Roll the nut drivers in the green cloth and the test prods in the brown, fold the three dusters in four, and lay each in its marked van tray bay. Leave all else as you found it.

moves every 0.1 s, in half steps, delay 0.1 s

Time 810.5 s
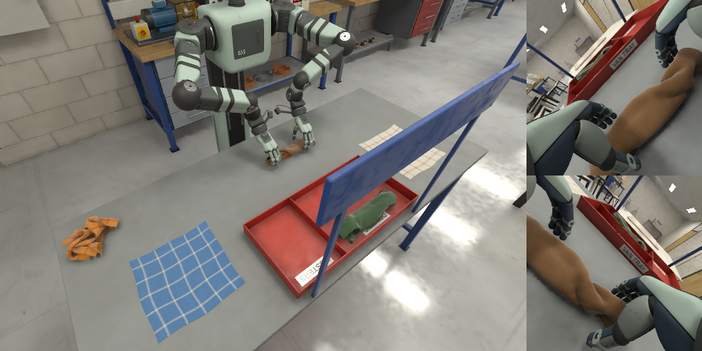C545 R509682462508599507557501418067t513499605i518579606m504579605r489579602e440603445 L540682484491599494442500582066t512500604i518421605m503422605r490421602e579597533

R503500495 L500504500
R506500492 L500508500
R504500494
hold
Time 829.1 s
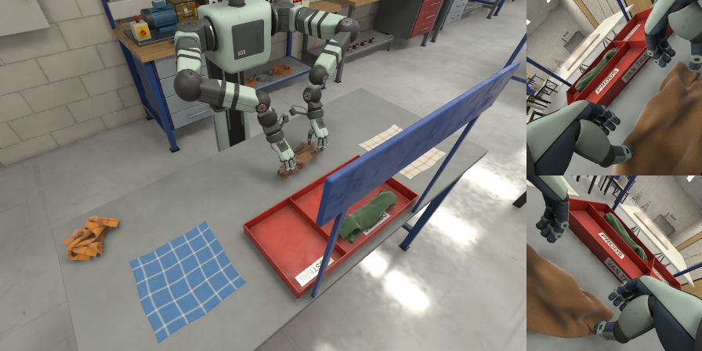C545 R522673441502599515563511423037t513514604i517564605m503564605r489564602e444594443 L551672466486599503447491585036t513485604i518436605m504437605r490436602e579585531

R491494505497464499500 L496494514499524496500e515502520
R491496505497466499500 L496496514499524496500
R489496504497466499500 L496496514497522499500
R489494506497464499500 L496496514497522499500
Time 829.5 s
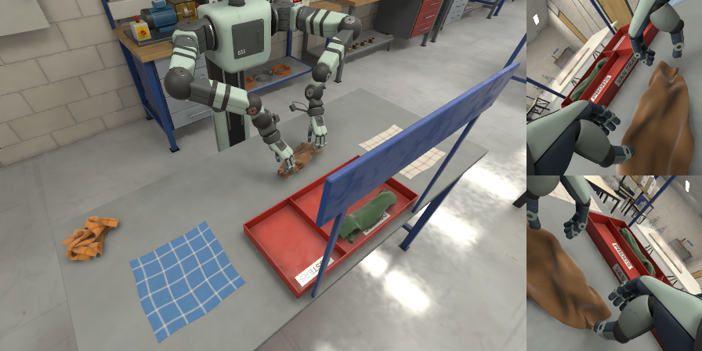C545 R520672441499599512581508443037t513514604i517564605m503564605r489564602e438592443 L551671469489599503463493593036t513485604i518436605m504437605r490436602e582584536

R491494505497464497500e477502499 L496496514497524497500
R491496505497464497500 L496494514497524497500
R489496504497464499500 L494494515499524498500
R489494504497466499500 L495496512499522498500
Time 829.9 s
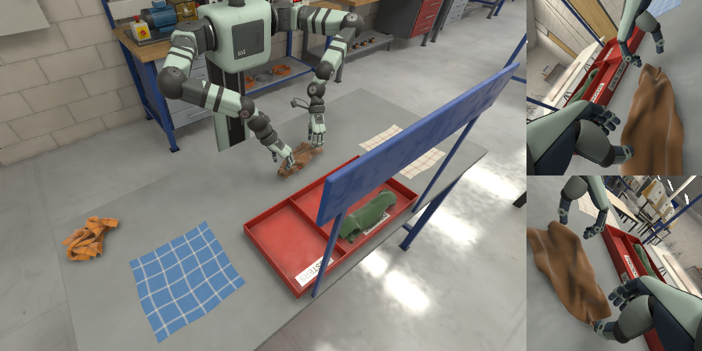C545 R518671442497600509595505470037t513514604i517564605m503564605r489564602e432590442 L550670472492600504482495598036t513485604i518436605m504437605r490436602e586583541

R489494506497466499500 L495496512497522497500
R491494505497466499500 L496496514497524497500
R491494505497466499500 L496496514499524496500
R492498509497466499500 L494500515499524498500
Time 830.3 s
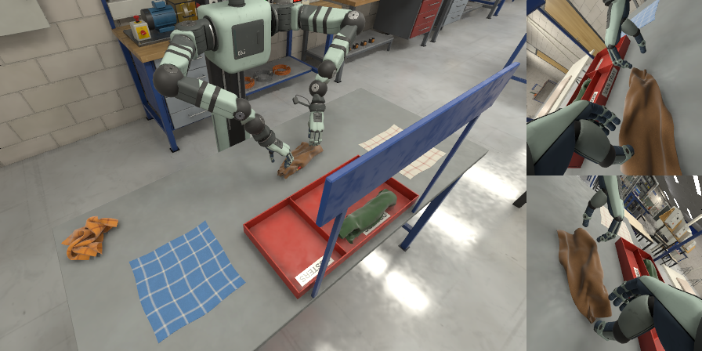C545 R516670442497600506600504492037t513514604i517564605m503564605r489564602e431589442 L549670474495600503498496600036t513485604i518436605m504437605r490436602e587582544

R493502511497466499500 L492504515497526499500
R497502511499468496500 L492506515497526499500
R497500511499468498500e511502501 L492506513499526498500
R495502512499468498500e513504500 L492506513499526498500
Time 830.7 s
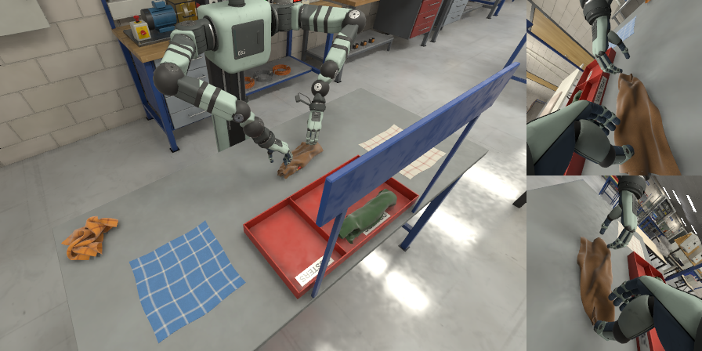C545 R515670444497600504598502521037t513514604i517564605m503564605r489564602e432588442 L548671477497600503519497598036t513485604i518436605m504437605r490436602e588582547

R496502514499466498500e518504498 L492504513497526499500
R495502512499468498500e517500501 L492504515497526499500
R497500511499468498500 L492504515499526498500
R495502512497468499500 L492506513499526498500
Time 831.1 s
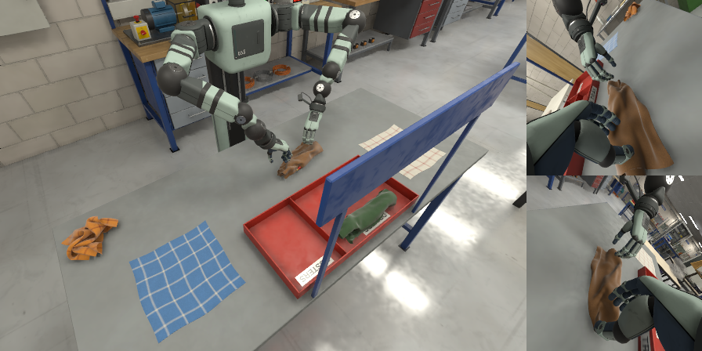C545 R514671446498600502590501544037t513514604i517564605m503564605r489564602e435588442 L546672480499600503538498592036t513485604i518436605m504437605r490436602e589582548

R495502512497468499500 L492506513499526498500
R495502512499468498500 L490506516499526498500e500508500
R495502512499466498500 L492504513497526499500
R497502511499468498500 L492506513497526499500
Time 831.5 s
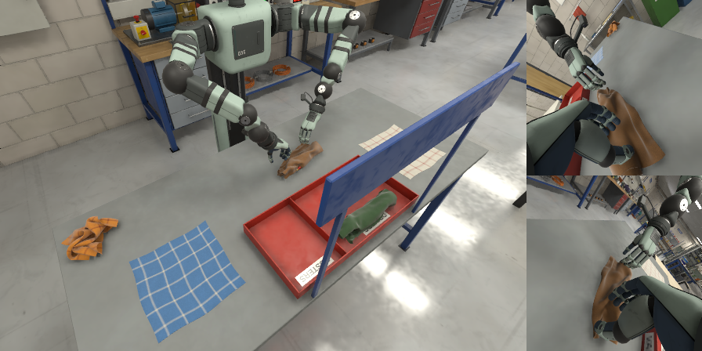C545 R513672448499600501578500563037t513514604i517564605m503564605r489564602e438587442 L544674482501600502554498584036t513485604i518436605m504437605r490436602e589583548

R497500511499470498500 L494504513499524498500
R497500509499480498500 L494502508500514500500
L497500503
L497500503500500500500
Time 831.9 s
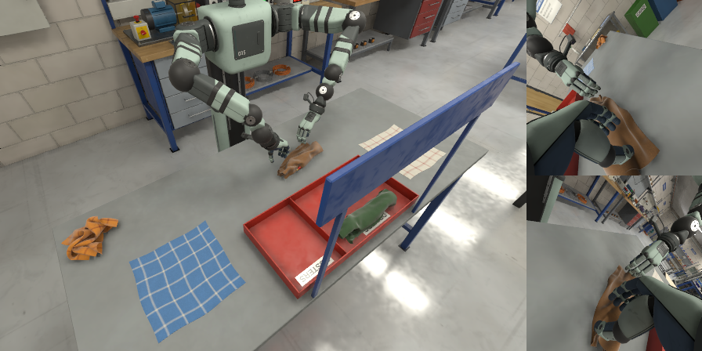C545 R513672450500600500565500576037t513514604i517564605m503564605r489564602e443585443 L544675484501600501565499576036t513485604i518436605m504437605r490436602e589583548

hold
R498498501500504500500t500502500i500498500m500499500r500499500
R499500498500514500500r500496500 L501500502
R499500496500526500500t500507499i500497499m500499500 L501502502500502500500
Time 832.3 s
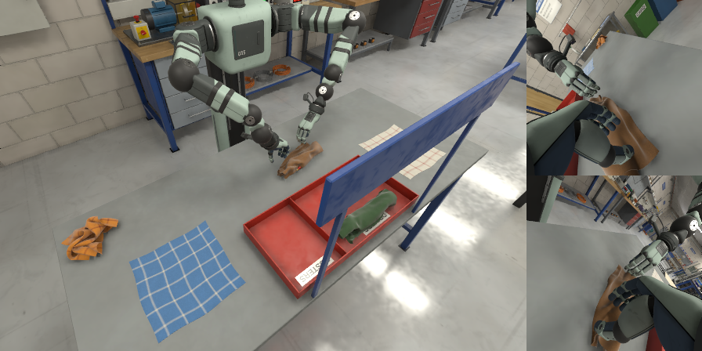C545 R513672450500600500567500574035t513515604i517563605m503563605r489563602e443585443 L543675484501600501565498576036t513485604i518436605m504437605r490436602e589583548

R499500496500532500500t500501500i500499500r500499500 L499504503
R497500497500534500500r500499500 L498504501
R497500497500534500500t500507499i500496500m500498500 L500504500
R499500496500532500500t500500501i500499500m500499500 L501504502500502500500
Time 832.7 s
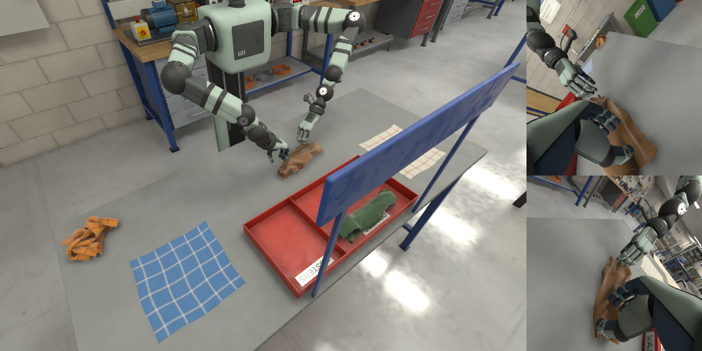C545 R513672448500600501585500553030t513519604i517561605m503562605r489560602e435587442 L544676484501600501566498575036t513485604i518436605m504437605r490436602e589584548

R501500496500532500500t500501500m500500501 L501504502
R499498496500532500500t501507499i500495500m500497500 L501504502
R499500496500532500500t500499500i500500501m500498500e480514502 L499504503500502500500
R499500496500532500500i500501500 L499504503
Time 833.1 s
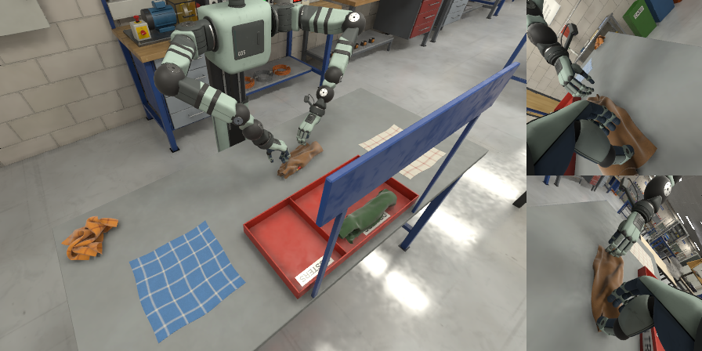C545 R513672447500600501594500534023t513523604i517558605m503561605r489560602e432588442 L544677484501600501567498575036t513485604i518436605m504437605r490436602e589584547

R497500497500532500500 L498504501
R499500496500532500500 L500504500500502500500
R499500496500534500500 L501502502
R499500496500534500500 L501504502
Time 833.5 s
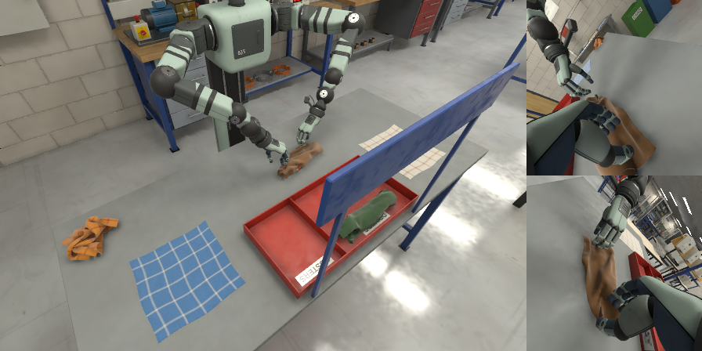C545 R513673446500600502600500506028t513519604i517560605m503560605r489560602e427591443 L544678483501600501568498573036t513485604i518436605m504437605r490436602e588584546

R499500496500532500500
R501502496500532500500 L499502503
R501502496499532498500 L499504503
R501502497499532498500e503514501
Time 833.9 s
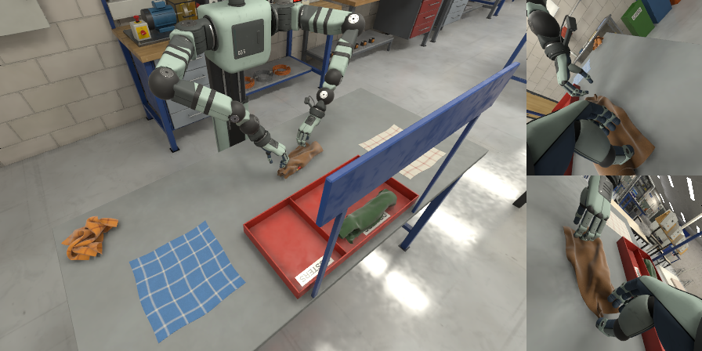C545 R513673445500600502599500484028t513519604i517560605m503560605r489560602e426591443 L544679484501600501568498574036t513485604i518436605m504437605r490436602e588585546

R499502496502532499500 L499502503
R499504496502532499500 L499502503
R501502496499532498500 L501504502
R501502497500532500500 L501504502
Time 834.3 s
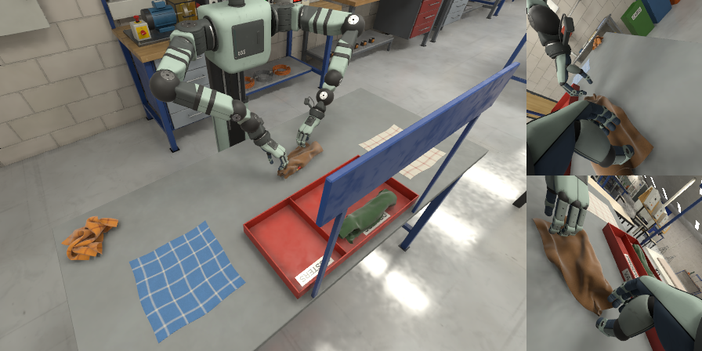C545 R513674443502600503591499458028t513519604i517560605m503560605r489560602e427594443 L544680484501600501568498574036t513485604i518436605m504437605r490436602e588586546

R501502497500532500500 L498502501
R501502496500532500500 L498502501
R499502496502532499500e517512501 L499502503
R499502496502534499500 L499504503
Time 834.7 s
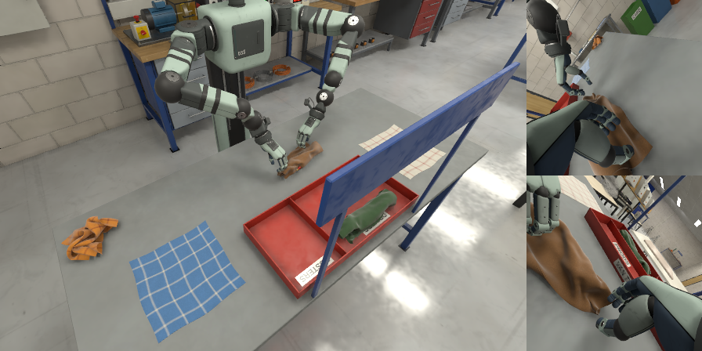C545 R514675442503600503580500440028t513519604i517560605m503560605r489560602e430594443 L544681484501600501568498574036t513485604i518436605m504437605r490436602e588586546

R501502496499532498500
R501502496499530498500 L500502500
R499500498500520500500 L501502502
hold
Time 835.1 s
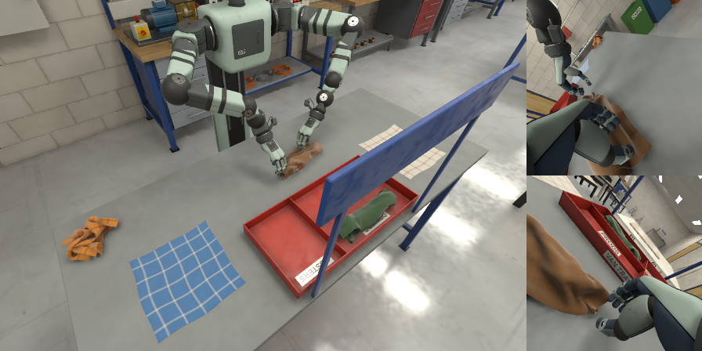C545 R514676441505600503564499423028t513519604i517560605m503560605r489560602e434597443 L544681483501600501568498574036t513485604i518436605m504437605r490436602e588587546

hold
hold
hold
L498510501
L498518501498502501500
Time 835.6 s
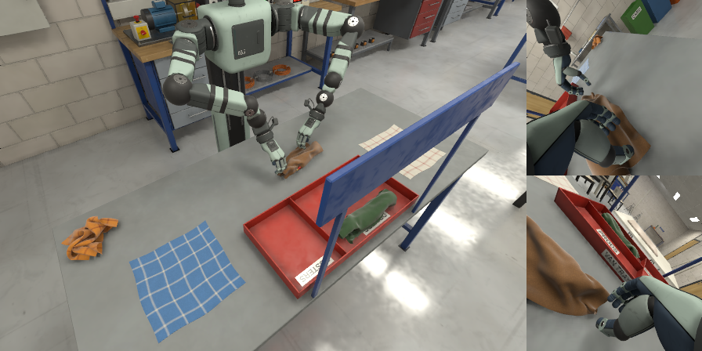C545 R514676441504600503563500422028t513519604i517560605m503560605r489560602e436597443 L544682484501600501568498574036t513485604i518436605m504437605r490436602e588587545

L498514501
hold
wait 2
L499500503
L499504503
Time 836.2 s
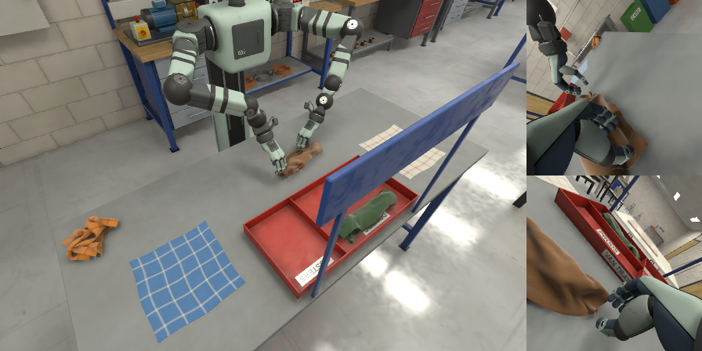C545 R514676441504600503563500422028t513519604i517560605m503560605r489560602e436597443 L544684483501600501568499573036t513485604i518436605m504437605r490436602e587589545

L499506503
L499506503
L499506503
L499506503
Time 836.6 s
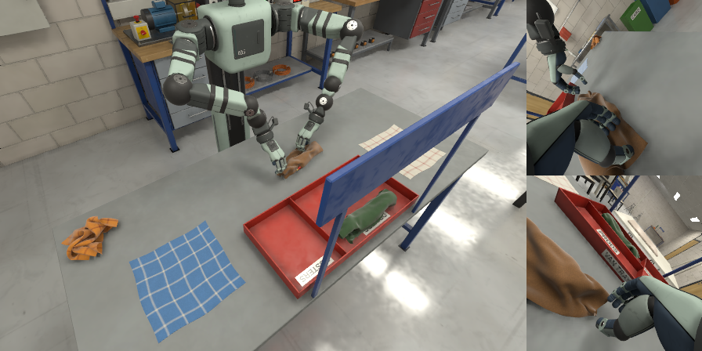C545 R514676441504600503563500422028t513519604i517560605m503560605r489560602e436597443 L544686483501600501568499573036t513485604i518436605m504437605r490436602e587590545

L501508502
hold
Lm499499500
L501506502
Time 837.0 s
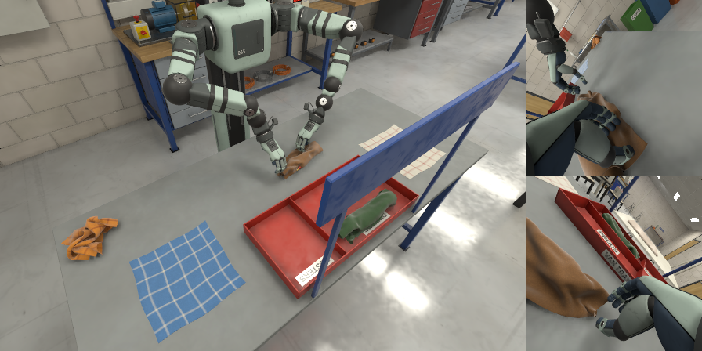C545 R514676441504600503563500422028t513519604i517560605m503560605r489560602e436597443 L544686483500600500568500573036t513485604i518437605m503437605r490436602e587590545

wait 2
Lt500496500i500503500m500503500r500504500
L501504504t500495500i500505500m501505500r500505500
Lt500495500r500505500
L501506504t500495500i500505500m500505500r500505500
Lt500496500i500505500m500505500r500505500
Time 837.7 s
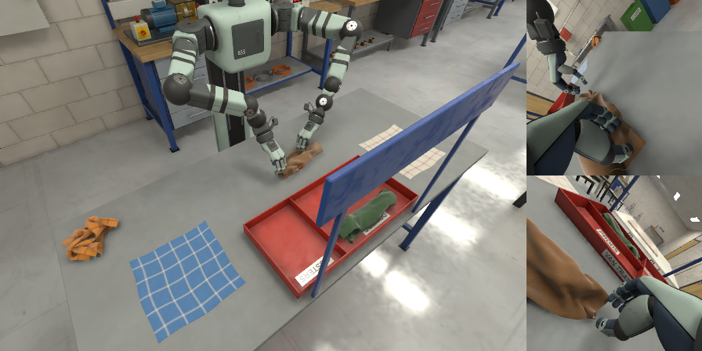C545 R514676441504600503563500422028t513519604i517560605m503560605r489560602e436597443 L544686483500600500568500573028t513482604i518441605m504441605r490441602e587590544

Lt500496500r500505500
Lt500496500i500505500m500505500r500505500
Lt500495500i500505500m500505500r500505500
Lt500495500m500505500r500506500
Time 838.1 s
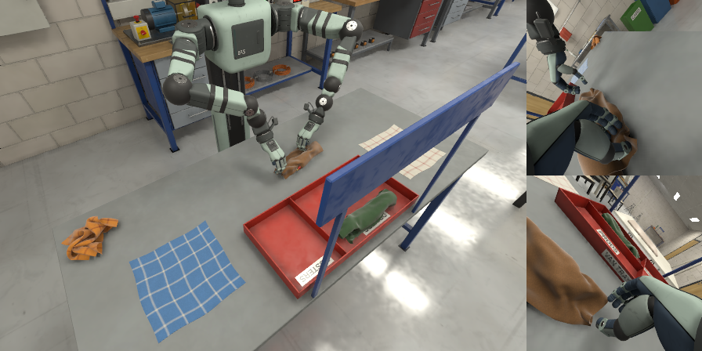C545 R514676441504600503563500422028t513519604i517560605m503560605r489560602e436597443 L544686483500600500568500573019t512478605i518446605m503447605r490447602e587590544

Lt500495500i500505500m500505500r500506500
Lt500495500i500505500m500505500r500506500
Lt500495500i500505500m500505500r500506500
Lt500495500i500505500m500505500r500506500
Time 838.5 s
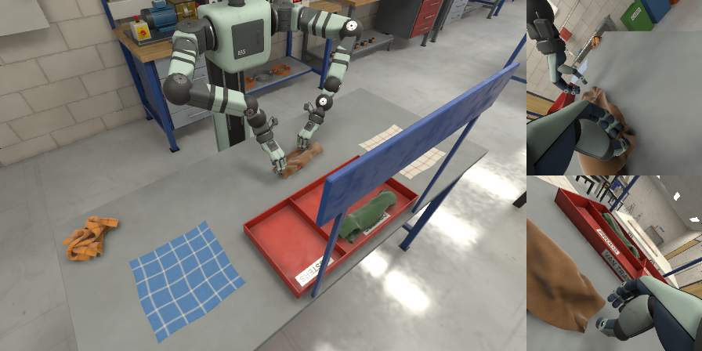C545 R514676441504600503563500422028t513519604i517560605m503560605r489560602e436597443 L544686483500600500568499573010t512474605i518451605m503452605r490453603e587590544

Lt501494500i500505500m500505500r500506499
Lt501494500i500505500m500505500r500506499
Lt501494500i500505499m500505500
Li500506498m500505499
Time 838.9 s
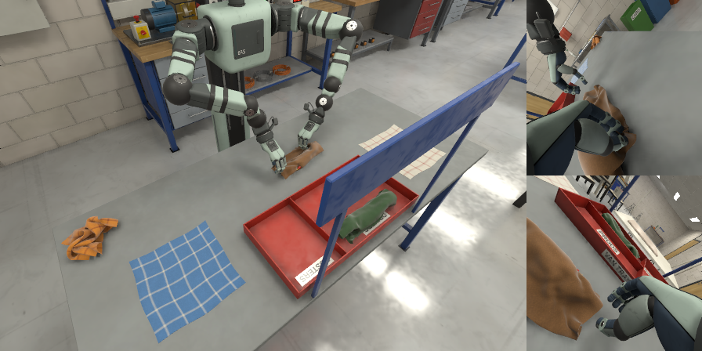C545 R514676441504600503563500422028t513519604i517560605m503560605r489560602e436597443 L544686483501600500568499573000t512470605i518457606m503458606r489461602e587590544

L501506504t501486495i499508497m500504498
L502506506t503475489i498514494m501508496
Lt504467483i497518491m501510494
hold
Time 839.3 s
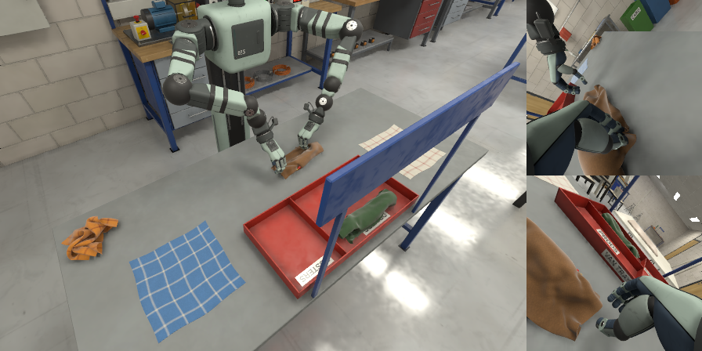C545 R514676441504600503563500422028t513519604i517560605m503560605r489560602e436597443 L544686483501600500568499573000t512469605i517458606m503459606r489462602e587590544

hold
Lt504468484
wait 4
L499508504
hold
L500506506
hold
hold
hold
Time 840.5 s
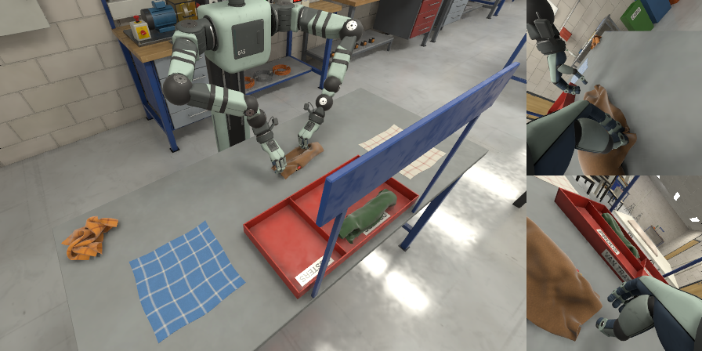C545 R514676441504600503563500422028t513519604i517560605m503560605r489560602e436597443 L544686483501600500568499573000t513469605i518458605m506459606r490462602e587590544

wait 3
R498506513500498500500
R497514524499496503500
R497516528499494503500
R496516527500494500500
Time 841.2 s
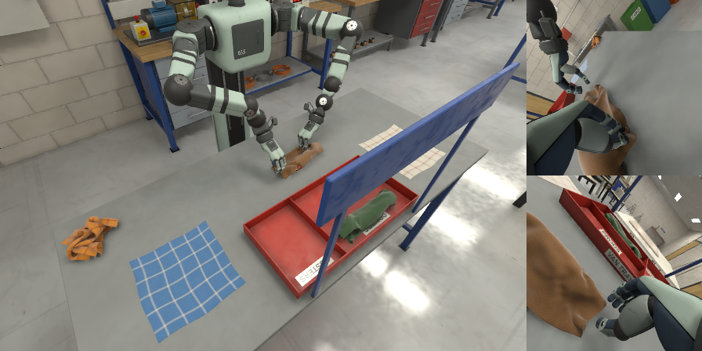C545 R514677443503600503564500423028t513519604i517560605m503560605r489560602e436598443 L544686483501600500568499573000t513469605i518458605m506459606r490462602e587590544

R496516527500496500500
R495514525499496503500
R497514518e503516503
R500514506
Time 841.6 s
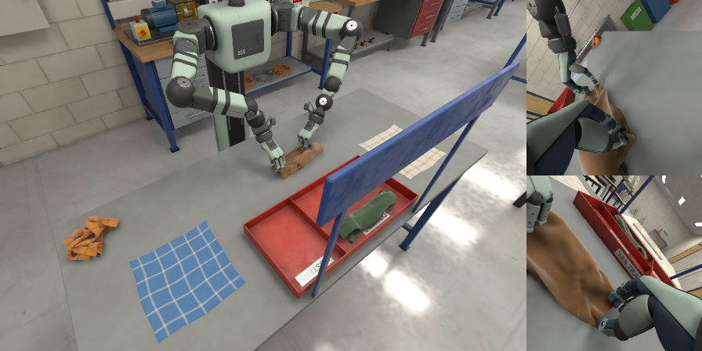C545 R513681449502600502567500426028t513519604i517560605m503560605r489560602e437600444 L544686483501600500568499573000t513469605i518458605m506459606r490462602e587590544

R498514501
R498514501
hold
hold
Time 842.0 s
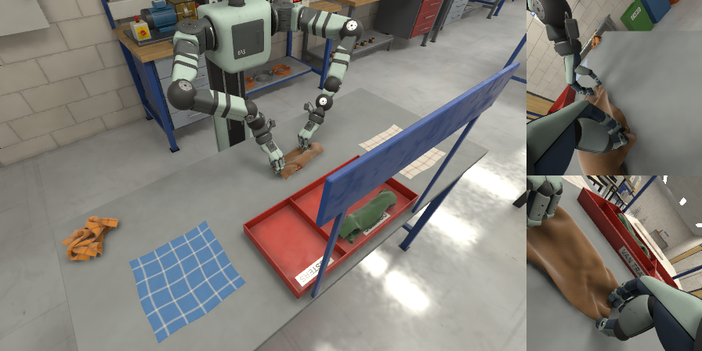C545 R513684449502600502567500426028t513519604i517560605m503560605r489560602e437602444 L544686483501600500568499573000t513469605i518458605m506459606r490462602e587590544

hold
R501500502
R501504502
R499508503
R499508503
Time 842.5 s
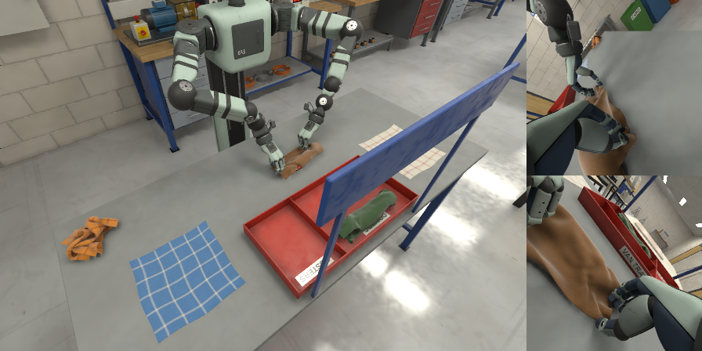C545 R513685449502600502567500426028t513519604i517560605m503560605r489560602e437603444 L544686483501600500568499573000t513469605i518458605m506459606r490462602e587590544

R499508503
hold
Rm500501501
hold
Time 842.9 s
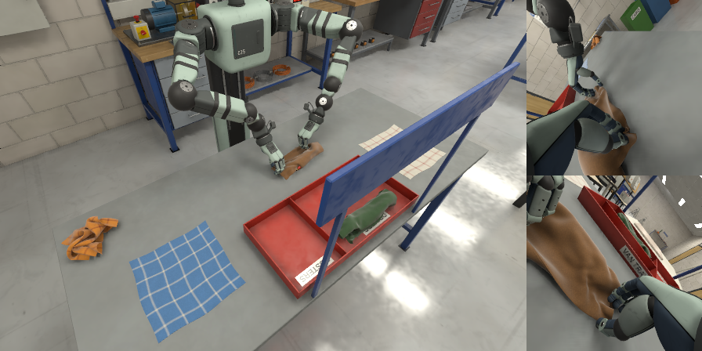C545 R513685449503600502567499426027t513519604i518559605m503559605r489560602e437603444 L544686483501600500568499573000t513469605i518458605m506459606r490462602e587590544

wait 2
Ri501500501m500501502
hold
R497508503m500502502
hold
Ri500502500
R497508503500498500500m500503501
R497508503499498498500
R497506503499500498500
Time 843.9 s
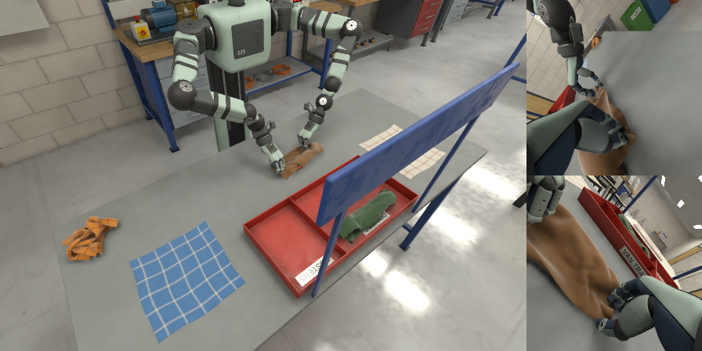C545 R513685449504600501567498426027t513519604i518559605m503558605r489560602e437603444 L544686483501600500568499573000t513469605i518458605m506459606r490462602e587590544

Rm500504501
R497506503
Ri500499500
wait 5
Rt500502501i500496500m500498501r500497500
Rt500504500i500494500m500496500r500496500
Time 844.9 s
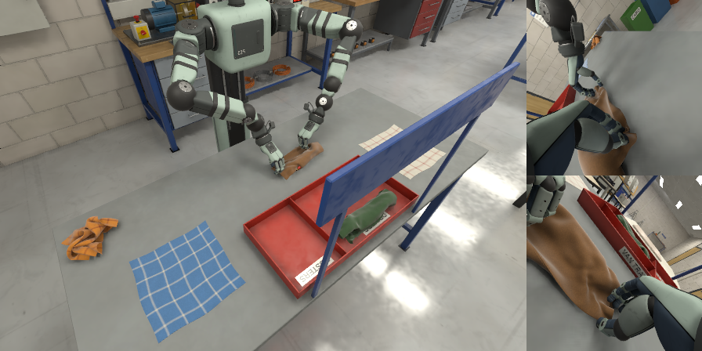C545 R513685449505600501567497426027t512520604i518559606m503560605r489559602e436603444 L544686483501600500568499573000t513469605i518458605m506459606r490462602e587590544

Ri500494500m500495500r500496500
Rt500506500i500494500m500495500r500496500
Ri500494500m500495500r500496500
Ri500494500m500495500r500496500
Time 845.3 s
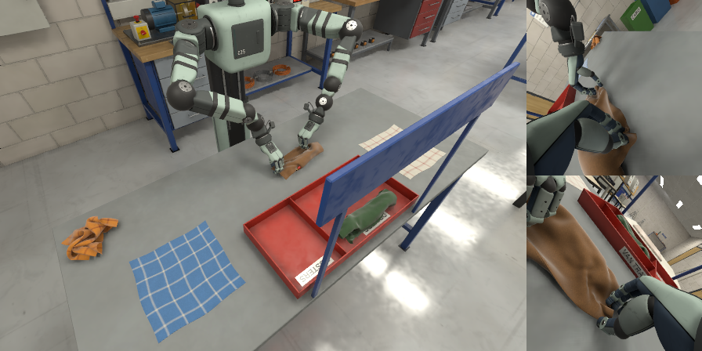C545 R513685450504600501567498426018t512521605i518552606m504553605r489554602e436603444 L544685483501600500568499573000t513469605i518458605m506459606r490462602e587590544

Rt501507499i500493499m500495500r500496500
R497506499498500501500t501508499i500493499m500495500r500496500
Rt501509499i500494500m500495500r500496500
Ri500495500m500495500r500495500
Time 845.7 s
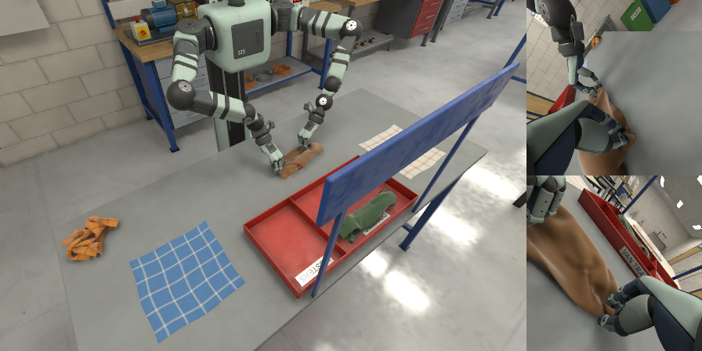C545 R513685450504600501567498426008t513525605i518545605m504548605r489550602e436603444 L544686483501600500568499573000t513469605i518458605m506459606r490462602e587590544

Rt500506500i500495499m500495500r500495500
Rt500506500i500495498m500495500r500495500
Rt500502499i500496499m500495500r500495500
Ri499498499m500495500r500495500
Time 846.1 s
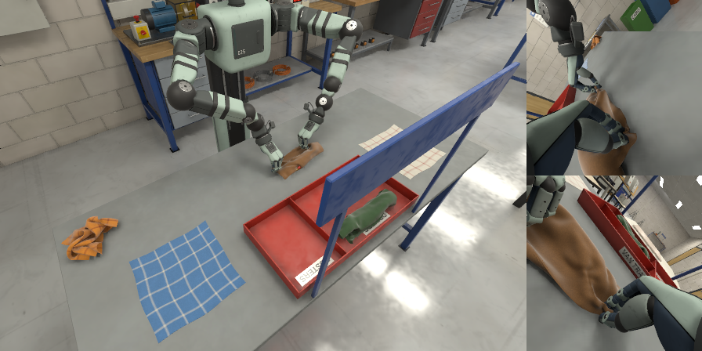C545 R513685449504600501567497426003t512528606i518543606m503543606r489544602e436603444 L544686483501600500568499573000t513469605i518458605m506459606r490462602e587590544

Rt501511497i499495498m500498499r500495500
R497506503t502522493i498490496m500497497
Rt503531487i498485493m501495496
Rt504532485i498483492m501493496
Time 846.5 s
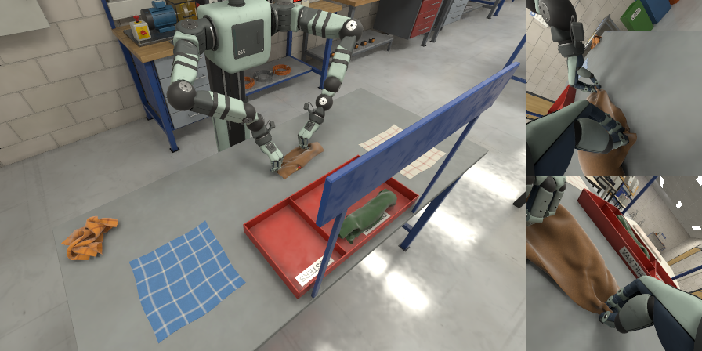C545 R513685449504600500567497426001t512529605i517543606m503542605r489539602e437603444 L544686483501600500568499573000t513469605i518458605m506459606r490462602e587590544

hold
R498506501
hold
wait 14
R499498503501500502500 L501498502
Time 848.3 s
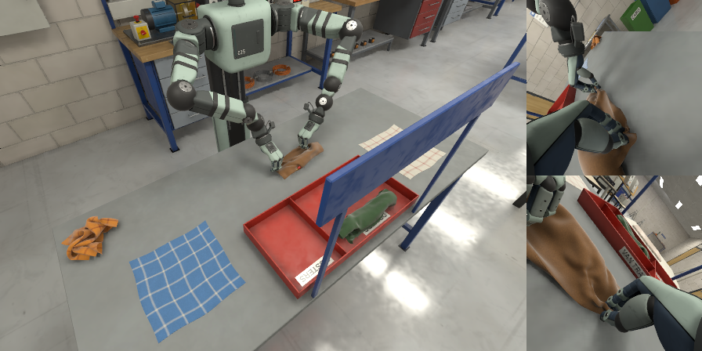C545 R513685449504600500567497426000t512530605i518543606m504542605r489538602e437603444 L544686483501600500568499573000t513469605i518458605m506459606r490462602e587590544

R501490502 L502492499502500499500
R503484501503500501500 L503486497
R501480504503500501500 L501480497
R501478504501500502500 L499478498
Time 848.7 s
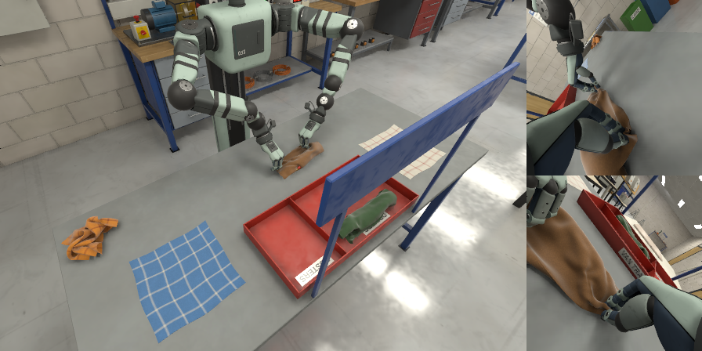C545 R514683449503600502567499426000t512532604i518544606m504542605r489538602e437602444 L545684483501600501568499573000t513469605i518458605m506459606r490462602e587588544

R503478503501500502500 L499478496501500497500
R504480499 L504482494
R505480496 L507482489
R506480494 L509482489
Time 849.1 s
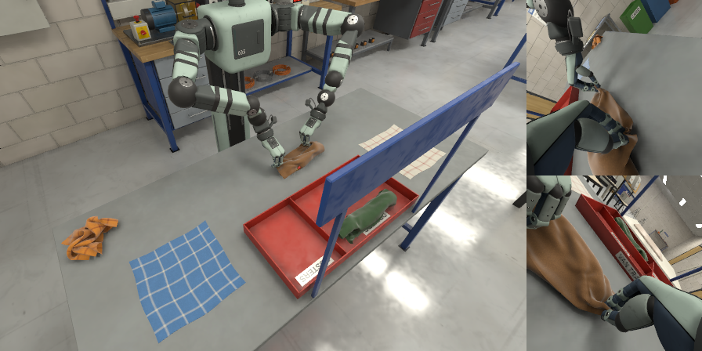C545 R515678449502600502567500426000t512532604i518544606m504542606r489538602e439599444 L546679481502600502568497573000t513469605i518458605m506459606r490462602e587584544

R506480494 L509480489
R504480494 L510480491
R506478494 L510480491
R507480496 L509480489
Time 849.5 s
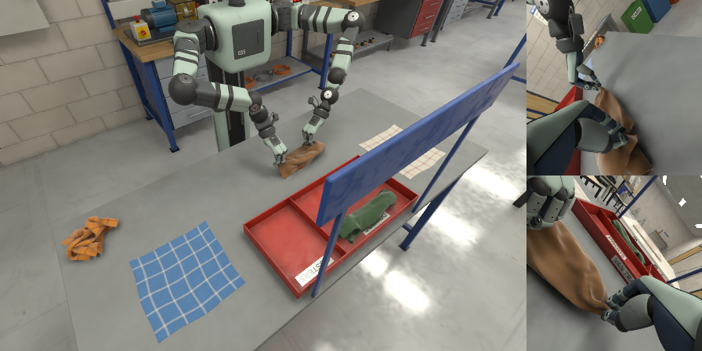C545 R516674447502600502567500426000t512532604i518544606m504542606r489538602e440596443 L548675478502600502568497573000t513469605i518458605m506459606r490462602e587582544

R507480496 L509480489
R506480494e502498499 L511482488
R506480494e502498499 L510482491
R506482494 L510482491
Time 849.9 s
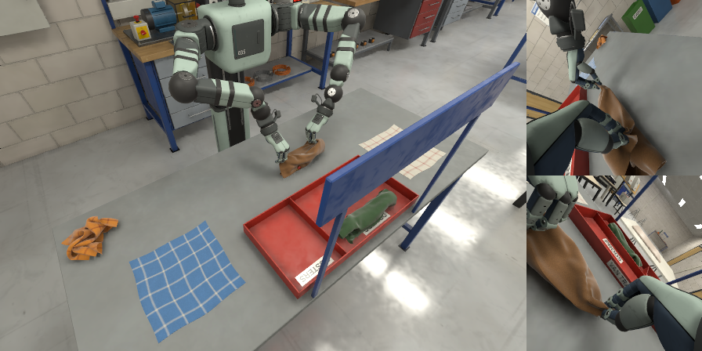C545 R518670446502600502567500426000t512533604i518543606m504543606r489538602e440595443 L550671476502600502568497573000t513469605i518458605m506459606r490462602e587579543

R508480491 L509484489
R508482491 L509486489
R510482491 L511484488
R510480491 L511484490
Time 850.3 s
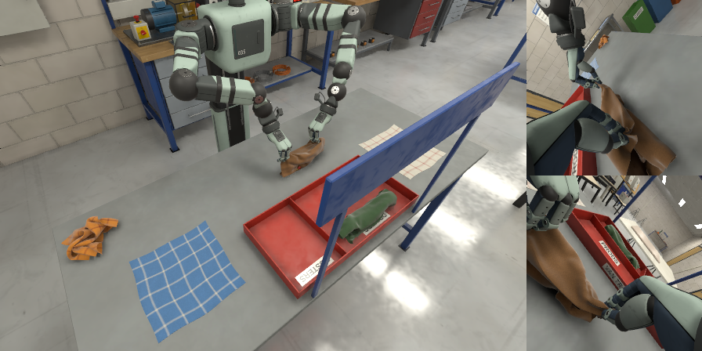C545 R520667444502600502567500426000t512533604i518543606m504543606r489538602e441593443 L552668473502600502568497573000t513469605i518458605m506459606r490462602e586578543

R508480491 L511484490
R508482493 L511486490
R508484493 L510486491
R504488494 L504490494
